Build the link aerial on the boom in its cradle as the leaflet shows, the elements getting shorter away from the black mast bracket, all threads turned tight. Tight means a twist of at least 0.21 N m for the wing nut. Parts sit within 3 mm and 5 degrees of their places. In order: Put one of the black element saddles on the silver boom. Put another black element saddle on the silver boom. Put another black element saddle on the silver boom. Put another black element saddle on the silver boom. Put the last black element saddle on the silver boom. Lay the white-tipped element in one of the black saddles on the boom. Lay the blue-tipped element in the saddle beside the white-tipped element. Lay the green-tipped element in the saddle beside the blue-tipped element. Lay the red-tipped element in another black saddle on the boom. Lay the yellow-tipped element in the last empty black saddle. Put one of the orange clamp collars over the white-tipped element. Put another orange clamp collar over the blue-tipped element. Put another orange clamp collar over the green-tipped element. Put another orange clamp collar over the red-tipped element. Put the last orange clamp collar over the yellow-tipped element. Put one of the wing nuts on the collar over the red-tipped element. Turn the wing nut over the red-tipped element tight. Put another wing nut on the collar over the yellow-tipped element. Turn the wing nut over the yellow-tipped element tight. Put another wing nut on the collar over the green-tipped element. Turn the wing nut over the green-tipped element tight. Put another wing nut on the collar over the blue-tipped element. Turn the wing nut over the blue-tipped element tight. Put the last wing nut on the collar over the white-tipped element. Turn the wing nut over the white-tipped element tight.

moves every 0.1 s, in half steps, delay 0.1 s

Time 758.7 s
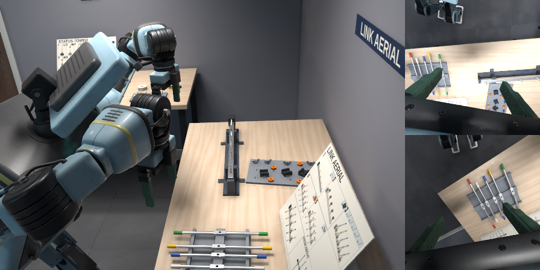C526 R465636456500600500537500593110e425594392 L463620548501600500537499593110e429587613

hold
B500501501
B502503503
B503506506
B505509510
B506512513
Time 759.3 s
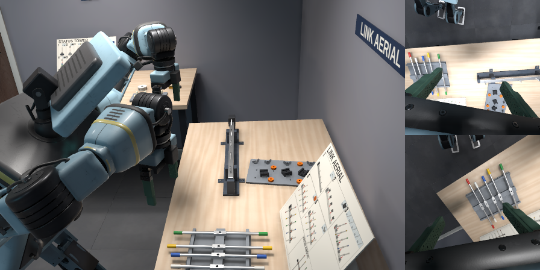C526 R467636458500600500536500593110e429594395 L464620550501600501536499593110e428587616

B508515516
B509518519
B511521522
B512523524
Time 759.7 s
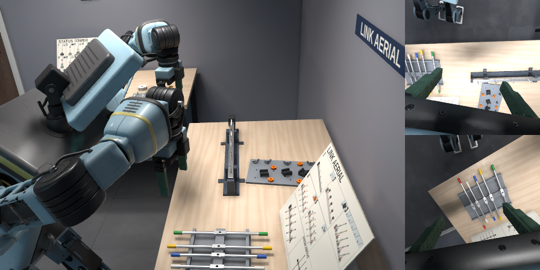C526 R475636469500600500531500595110e441594404 L467620560501600501531499595110e428587625

B513526527
B514528529
B515530531
B516532533
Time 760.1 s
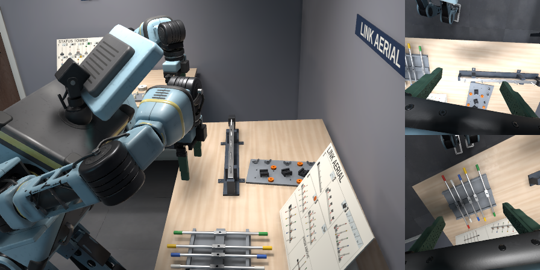C526 R486636487500600500523500597110e458594421 L470620578500600500523499597110e426587639

B516534536
B517535538
B518536538
B519538539
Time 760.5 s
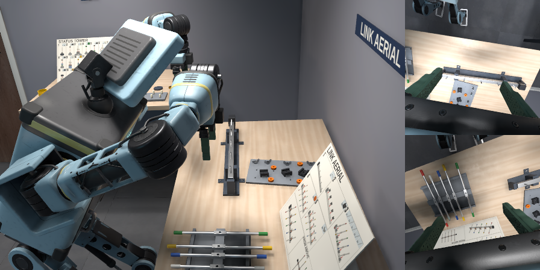C526 R498636512500600500512500599110e478594443 L472620601500600500512499599110e421587657

B519539541
B519539541
B519540541
B519540542
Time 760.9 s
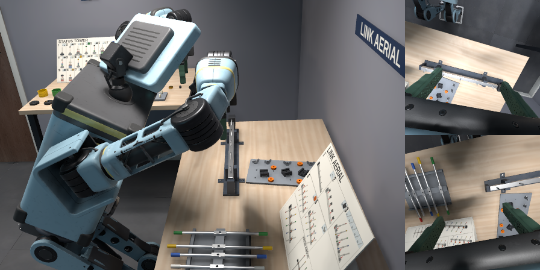C526 R508636542500600500500500600110e497594471 L472620626500600500500500600110e414587676

B519540542
B520540542
B520539541
B519538540
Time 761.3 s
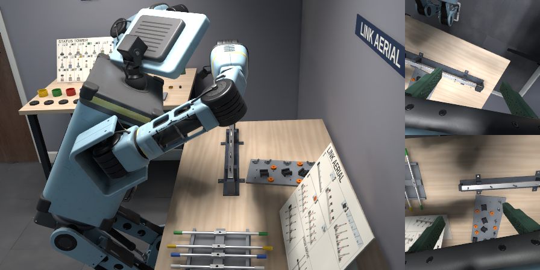C526 R515636573500600500487500599110e513594502 L468620653500600501487499599110e405587694

B518537539
B517536538
B517535536
B516533534
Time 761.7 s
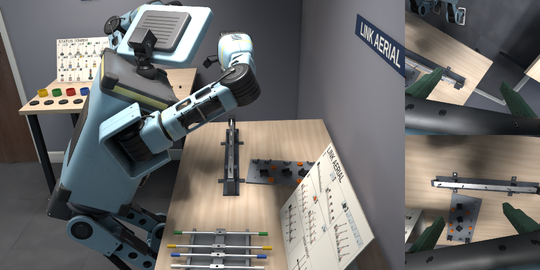C526 R517636603500600500475500597110e524594531 L462620676500600501475500597110e394587710

B515531532
B514529530
B514526528
B513524526
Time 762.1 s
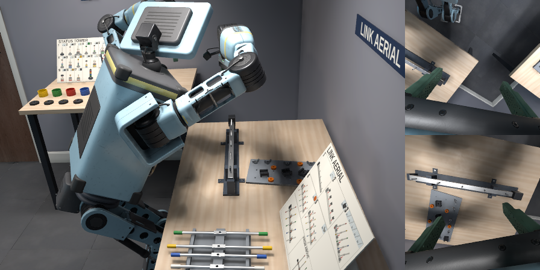C526 R517636628500600500466500594110e530594556 L454620695500600501466500594110e384587721

B511522523
B509519520
B508516518
B507514515
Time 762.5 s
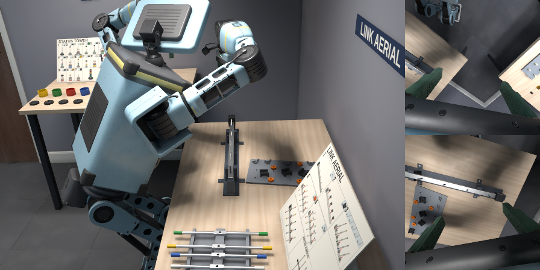C526 R515636645500600500460500591110e533594573 L448620708500600500460500592110e376587729

B506511511
B504507508
B503504505
hold
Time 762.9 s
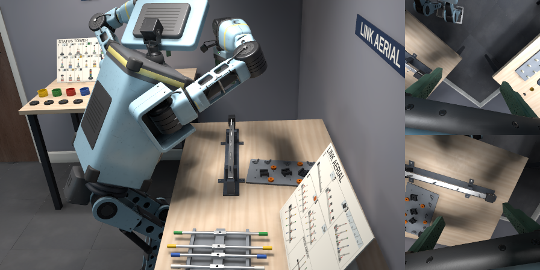C526 R514636653500600500457500590110e534594580 L445620713500600500457500590110e373587732

hold
hold
hold
hold
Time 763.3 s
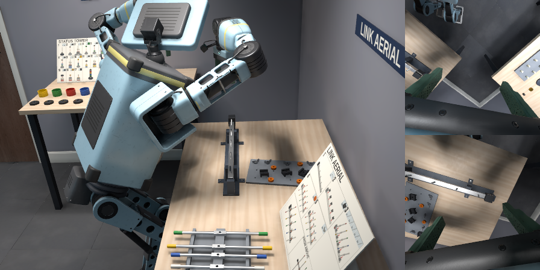C526 R514636653500600500457500590110e534594580 L445620713500600501457499590110e373587732

R526518473500504500460
R551538444500510500460
R568550425500514500460
R572552418500514500467
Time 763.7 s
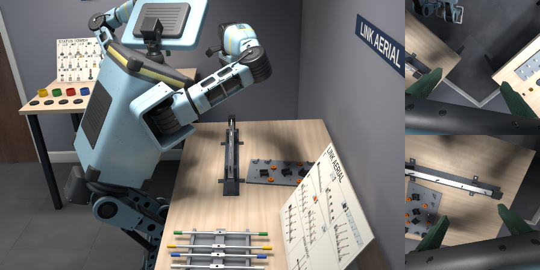C526 R523642643501600500462500593078e539599568 L445620713500600501457500590110e373587732

R572554418499514502500e523534408
R572554418500514500500e515532410
R574554417500514500500e509536412
R574554417500514500500e504536418
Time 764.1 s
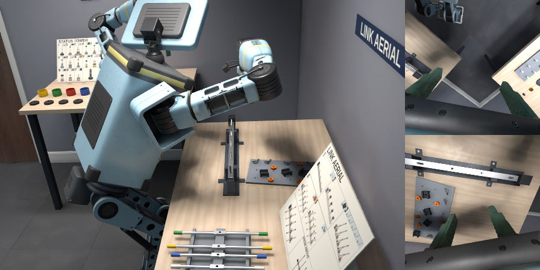C526 R539654625500600500472500596060e543607548 L445620713500600500457500590110e373588732

R573554419500514500500
R572554418498514499500
R572554418498514499500
R573554419500514500500
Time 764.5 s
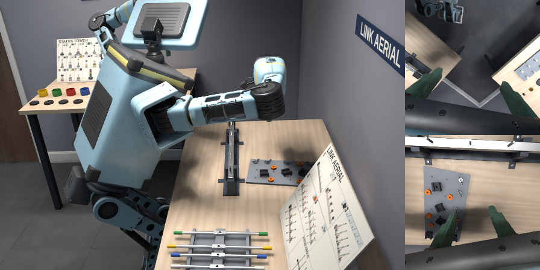C526 R555666607500600500483500599060e541615531 L445620713500600501457500590110e373587732

R573554419500514500500e484528441
R574554417498514499500e483520448
R573554419499514497500
R571552420501514498500
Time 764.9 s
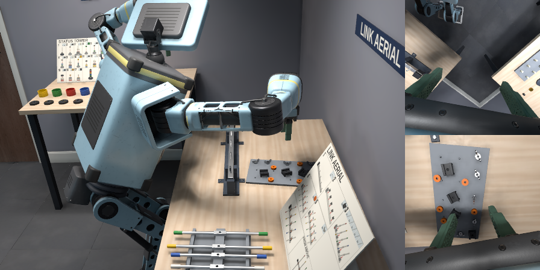C526 R571678589500600500494500600060e538621519 L445620713500600501457500590110e373588732

R563546430500512500500
R552538442500510500500
R529522468
hold
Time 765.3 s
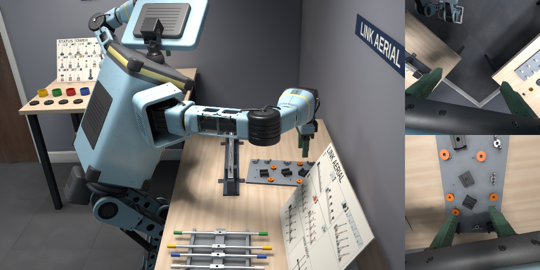C526 R581687576499600500501500600060e536626515 L445620713500600501457499590110e373588732

hold
R500498500
R500502500498496499478
R501520498498470499500e501500503
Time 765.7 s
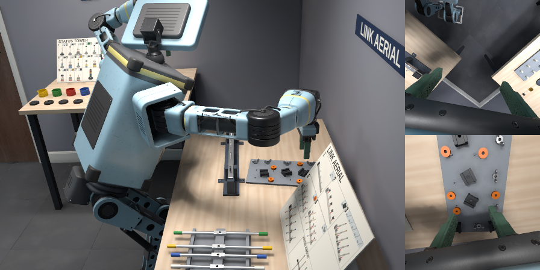C526 R581687576500600500500500600054e536626515 L445620713500600501457499590110e373587732

R501540498500442500500e503510504
R501548498500430500500e500512500
R499550497500428500500
R502546496501428498500
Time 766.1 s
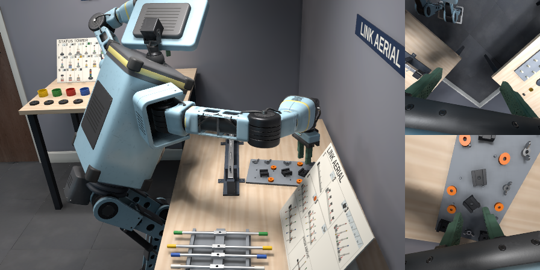C526 R582696576500600500453500588038e536628515 L445620713500600501457499590110e373587732

R502546496500434500500
R501526498500458500500
R500508500
hold
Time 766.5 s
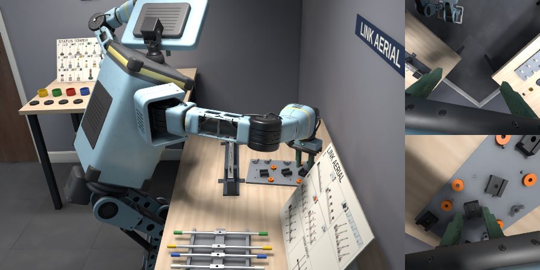C526 R582702575500600500427500569038e536631516 L445620713500600501457499590110e373587732

hold
R500512500500500500500
R497522501500498500500
R497522501
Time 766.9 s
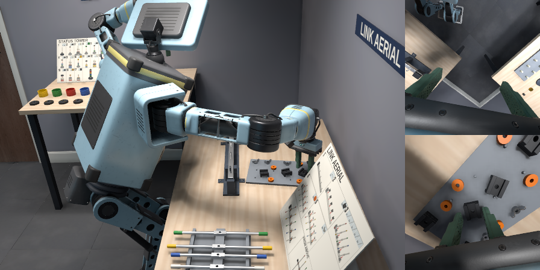C526 R582705575500600500427500568038e536632516 L445620713500600501457499590110e373587732

R500514500
hold
R500502500
R500500500500500500462
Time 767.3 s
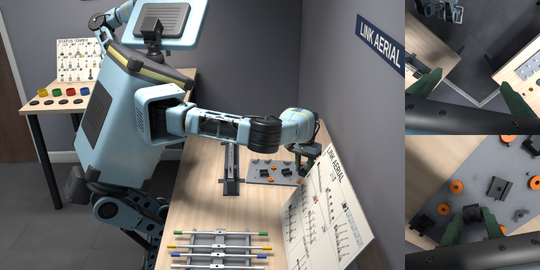C526 R582706575500600500427500568038e537633516 L445620713500600501457499590110e373587732

hold
hold
hold
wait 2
R481474526500508500500
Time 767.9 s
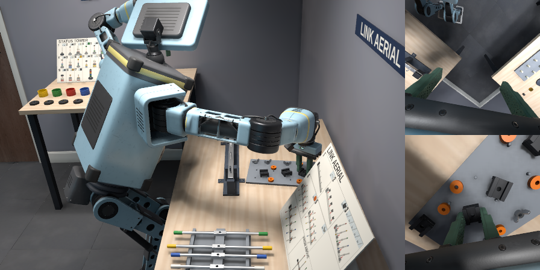C526 R582706575500600500427500568029e537633516 L445620713500600501457499590110e373587732

R461452556500518500500e509476516
R441452584500526500500e518476537
R428466600499530502500e520486547
R424474607499530502500e525492563
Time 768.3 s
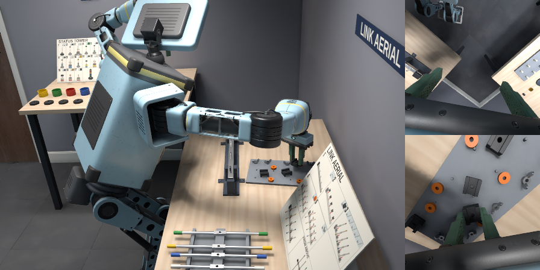C526 R572698589501600500438501578029e540629523 L445620713500600501457499590110e373587732

R426476608500532500500e524490572
R424474607500532500500e522490578
R423470608502532501500e518486589
R421474607502532501500e513486593
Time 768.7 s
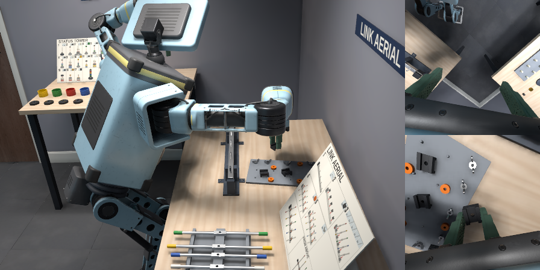C526 R555692613501600499458501591029e545626540 L445620713500600501457499590110e373587731

R424474607500532500500e507484600
R425476605500532500500e501486607
R424474607500532500500
R424474607502532501500
